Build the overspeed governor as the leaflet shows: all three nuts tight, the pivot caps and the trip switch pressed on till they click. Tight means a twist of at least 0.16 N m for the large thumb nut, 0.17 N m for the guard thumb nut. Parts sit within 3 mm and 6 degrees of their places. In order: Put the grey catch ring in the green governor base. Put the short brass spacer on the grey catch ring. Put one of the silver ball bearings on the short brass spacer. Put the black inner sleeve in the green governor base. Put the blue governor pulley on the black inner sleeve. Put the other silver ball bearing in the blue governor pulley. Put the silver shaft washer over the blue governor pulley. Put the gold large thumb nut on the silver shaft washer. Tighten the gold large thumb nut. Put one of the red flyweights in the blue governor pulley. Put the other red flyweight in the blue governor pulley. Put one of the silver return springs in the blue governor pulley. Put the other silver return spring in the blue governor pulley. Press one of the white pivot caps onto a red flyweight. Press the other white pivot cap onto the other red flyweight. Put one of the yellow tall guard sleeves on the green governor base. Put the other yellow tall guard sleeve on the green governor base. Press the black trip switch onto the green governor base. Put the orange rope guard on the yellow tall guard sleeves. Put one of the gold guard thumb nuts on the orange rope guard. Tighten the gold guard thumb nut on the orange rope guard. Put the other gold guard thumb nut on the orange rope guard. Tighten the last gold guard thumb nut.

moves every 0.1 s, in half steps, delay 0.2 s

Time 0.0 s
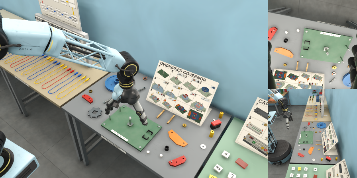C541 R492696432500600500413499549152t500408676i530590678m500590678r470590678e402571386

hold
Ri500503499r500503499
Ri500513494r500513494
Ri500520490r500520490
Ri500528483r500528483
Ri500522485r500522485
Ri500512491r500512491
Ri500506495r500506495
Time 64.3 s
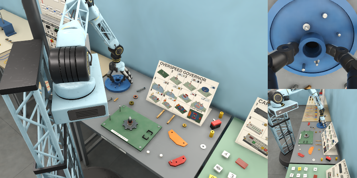C541 R469775592500600500600500504045t500464676i530603673m500533678r470603673e428606550

R520456441498496499500i500497501r500497501
R524450421
R528446407499496502500
R527448400497496501500
R526452398497496501500
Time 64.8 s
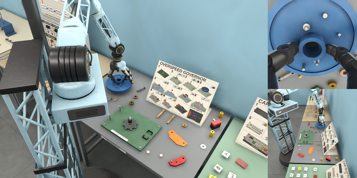C541 R472767582501600500600499506045t500464676i530595676m500533678r470596676e433593548

R522454396497496501500
R526456393497496501500
R526460393497496501500e597440460
R521468404497496501500e597454460
R519474414e600466457
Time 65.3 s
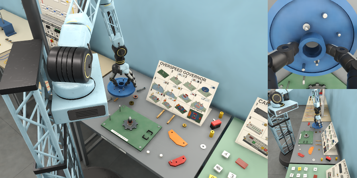C541 R478755556501600499599499510045t500464676i530595676m500533678r470595676e455573541

R517480422499496502500
R520484421
R519486423499496502500
R518488420e581492455
R519490410499496502500e580498453
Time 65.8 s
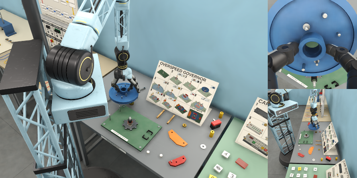C541 R483749537501600499599500514045t500464676i530595676m500533678r470595676e484564529

R523492399500496500500e588502445
R528496390500494500500e595510440
R528502388500494500500e596518438
R526506393501494503500e596524433
R522508402e589526434
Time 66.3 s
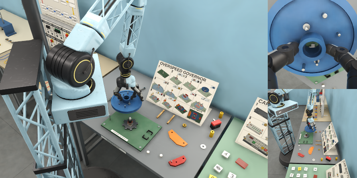C541 R489747512501600499598499518045t500464676i530595676m500533678r470595676e507564516

R517508422500498500500
R511508446500498500500
R507504475
hold
hold
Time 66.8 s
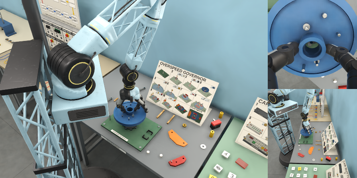C541 R494750490500600500598500522045t500464676i530595676m500533678r470595676e527570502

hold
R499512497501498498500
R498530495
R496548494503498499500
R499552497
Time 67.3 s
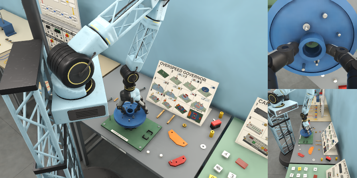C541 R494751489500600500598500522045t500464676i530595676m500533678r470595676e528572501

R501546498
R501532498
R498514499
R498502499
hold
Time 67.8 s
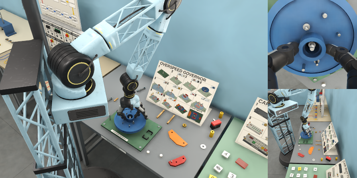C541 R494763489501600501597499523045t500464676i530595676m500533678r470595676e534587502

hold
R500506500498498499500
R502512501
R500510500
hold
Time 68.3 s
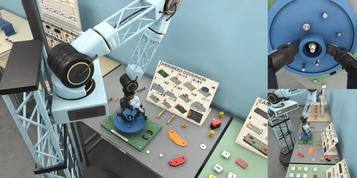C541 R494764489501600501597499523045t500464676i530595676m500533678r470595676e534588503

R501498498
hold
hold
R500502500
R498508499
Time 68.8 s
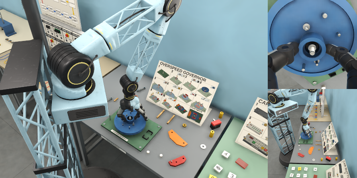C541 R494766489501600501597499524045t500464676i530595676m500533678r470595676e534590504

hold
R500500500
hold
hold
R500500500t500516495m500476492
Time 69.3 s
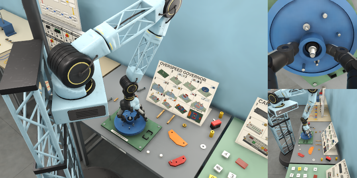C541 R494767489501600501597499524045t500464675i530595676m500533678r470595676e534591505

Rt500509500i500505498m500482497r500504498
Rt500485507i500514493m500504503r500514493
Rt500459506i500520489m500540505r500517491
Rt500447499i500520487m500549502r500520487
Rt500457494i500515489m500544497r500515489
Rt500477494i500511491m500526494r500512490
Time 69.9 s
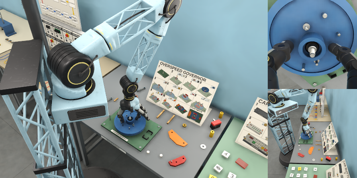C541 R494767489501600501597499524089t500442683i530611668m500554684r470610669e534591505

R501500498t500490497r500507494
Rt500495499
R500498500t500498499m500500499
R501490507500496500500t500504499m500495500
R500480515500492500500t500508499m500492500
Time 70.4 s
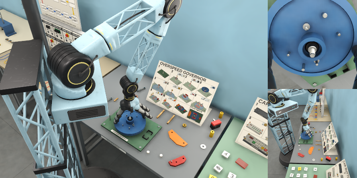C541 R494767489501600501597499524152t500408677i530624657m500590678r470624657e534592504

R499478526498484499500t500509499m500490500
R499484532497480501500t500510499m500490499
R503490538499478502500t500509499m500490499
R503492538499476502500t500507500m500490500
R501494538500476500500t500506500m500489500
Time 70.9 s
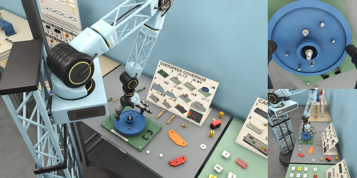C541 R494763494501600500594499535132t500421676i530625657m500576678r470624657e528586509

R500496539498476499500t500506500m500489500
R501496538498476499500t500507500m500489500
R502496536500476500500t500508499m500489500
R503496537500478500500t500508499m500488500
R504496535500478500500t500509499m500488499
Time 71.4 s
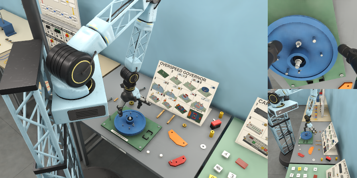C541 R494762504500600499584500554106t500430676i530625657m500559678r470624657e517581517

R503496537500476500500t500509500m500488494
R502496536500476500500t500509500m500489489
R502496536500476500500t500509500m500489485
R503498537500476500500t500510500m500490488
R504498535498478499500t500510497m500490493
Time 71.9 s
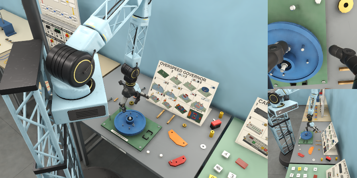C541 R495762513500600500572500570074t500442676i530625657m500540670r470624657e509578522

R502498534498478499500t500511492m500497498
R502498534500476500500t500511487m500497499
R503498532500476500500t500511485m500497500
R507500534500476500500t500510489
R503500532500478500500t500509494m500498500
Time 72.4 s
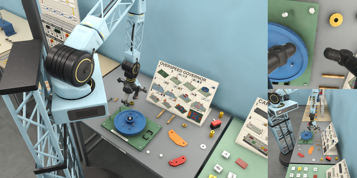C541 R495761521500600499555501583048t500459666i530625657m500530660r470624657e501577527

R503502532500478500500t500501503m500497499
R506502531500476500500t500501503i500497502m500489495r500496504
R506504531500476500500t500496500i500500499m500501500r500501500
R506504531500476500500t500501498i500501499m500503501
R505504528500478500500t500503498m500505502
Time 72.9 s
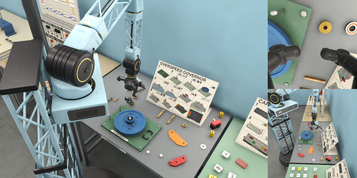C541 R497762530500600499537501593032t500467660i530623659m500522658r470623658e496577529

R504506530500478500500t500504499m500502501
R505508528500476500500
R505508528500476500500
R505508528500476500500
R505508528500478500500
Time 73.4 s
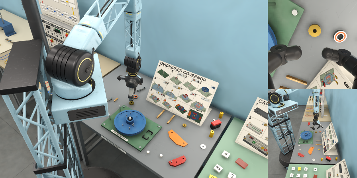C541 R498763537500600499517501598034t500469658i530625657m500527660r470624658e493579532

R505510528502478501500
R507510527502476501500
R506512525500476500500
R506512525500476500500
R506514527500478500500
